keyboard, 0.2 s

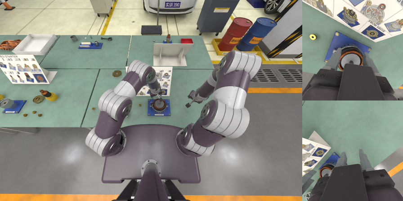R 327 698 387, 15 92 37, 81 10 -58, 41. L 46 777 460, 11 97 21, 95 -17 27, 68. Base. Head 0 62. Camera 918, 0 88 47, 100 0 0

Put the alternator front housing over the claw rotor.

L> a19 r3 w8 i5 q2 l3
